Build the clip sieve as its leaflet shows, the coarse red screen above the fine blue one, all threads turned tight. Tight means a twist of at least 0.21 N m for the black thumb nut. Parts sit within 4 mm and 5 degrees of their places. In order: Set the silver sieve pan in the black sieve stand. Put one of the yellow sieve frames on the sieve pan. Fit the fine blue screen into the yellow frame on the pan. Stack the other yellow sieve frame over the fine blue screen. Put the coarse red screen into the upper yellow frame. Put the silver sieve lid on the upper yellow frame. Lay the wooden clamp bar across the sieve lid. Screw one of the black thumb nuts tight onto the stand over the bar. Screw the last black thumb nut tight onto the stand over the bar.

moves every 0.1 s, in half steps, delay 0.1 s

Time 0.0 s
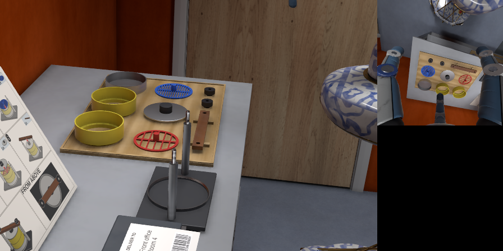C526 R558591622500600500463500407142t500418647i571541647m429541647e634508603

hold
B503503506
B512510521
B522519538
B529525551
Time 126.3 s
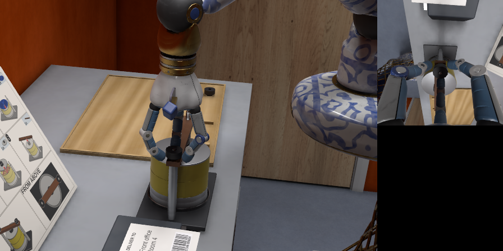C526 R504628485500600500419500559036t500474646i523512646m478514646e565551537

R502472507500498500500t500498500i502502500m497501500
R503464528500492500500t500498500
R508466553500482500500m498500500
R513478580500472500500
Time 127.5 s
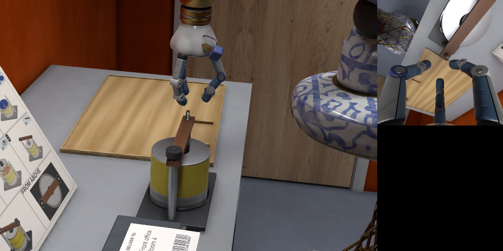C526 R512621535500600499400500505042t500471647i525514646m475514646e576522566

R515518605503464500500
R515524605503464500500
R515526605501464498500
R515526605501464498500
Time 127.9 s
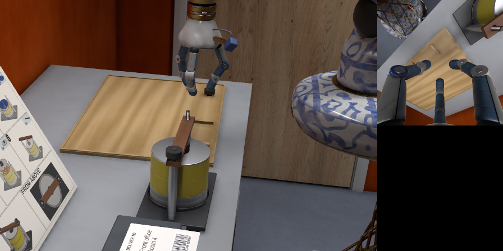C526 R515626558500600500403500476042t500471647i525514646m475514646e580517576

R517528603501462498500
R515528602500462500500
R514526604502464501500
R515526605502464501500
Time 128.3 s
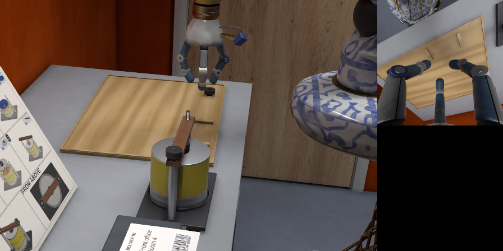C526 R519632582500600499413499450042t500471647i525514646m475514646e580516585

R515526602501464498500
R515528605501462498500
R515528605502462501500
R515528602502464501500
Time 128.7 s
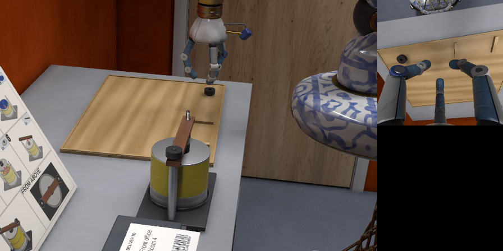C526 R522638605500600499431500428042t500471647i525514646m475514646e579517595

R515526602503464500500
R514526597503466500500
R512522584500470500500
R508514560500478500500
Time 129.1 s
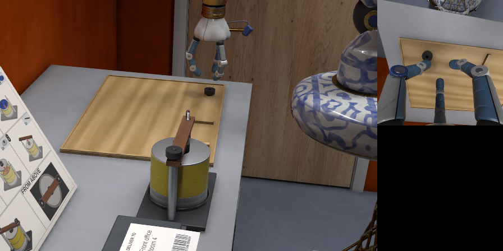C526 R526644627500600500452500412042t500471647i525514646m475514646e577520606

R505510535502488501500
R501504514
R500500503
hold
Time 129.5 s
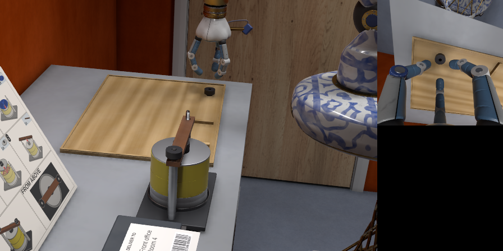C526 R527646634500600500459500409042t500471647i525514646m475514646e576522612

hold
R500506500
R500516500
R501530498
R500540497
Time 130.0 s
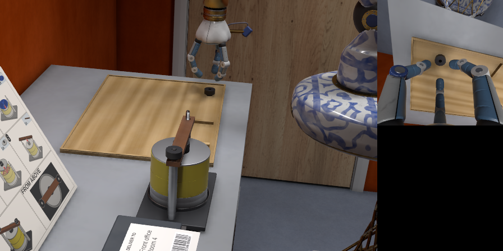C526 R527649634500600500459500409042t500471647i525514646m475514646e575523613

R498544499
R500542500500498500500
R500530500
R500518500
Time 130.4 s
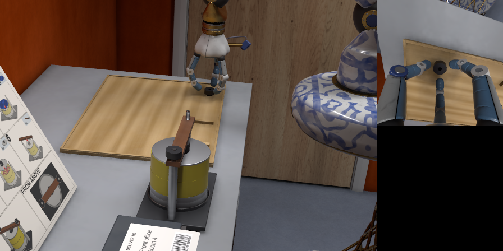C526 R527658633500600500460500408042t500471647i525514646m475514646e570527615

R500508500
hold
hold
R500500500t500503500i498499500m502499500
Rt500509500i493497500m507497500
